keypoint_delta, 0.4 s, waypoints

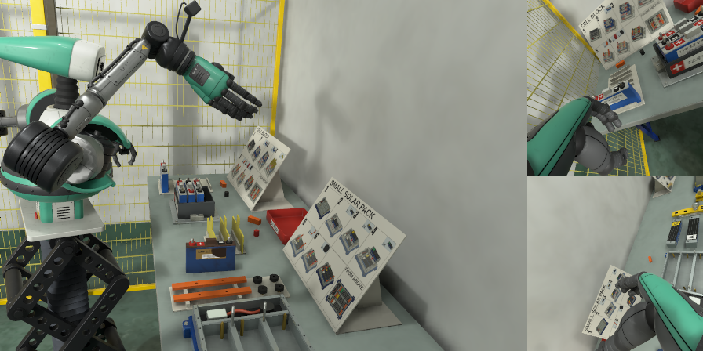R -40 131 969, 63 35 69, 56 41 -72, 96, tips 15 -12 123, 21 106 124, 4 106 125, -13 107 122, -28 104 102. L -547 555 1658, 6 100 4, -83 8 -56, 33, tips 15 -23 124, 23 -71 126, 6 -71 125, -10 -40 66, -21 -40 59. Base. Camera 700, 2 33 95, 100 -7 0

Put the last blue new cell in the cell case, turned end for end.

R500500500500500500500500500 L499500499504499505497499499t500500500i500500500m500500500r500500500l499500499 B517545435
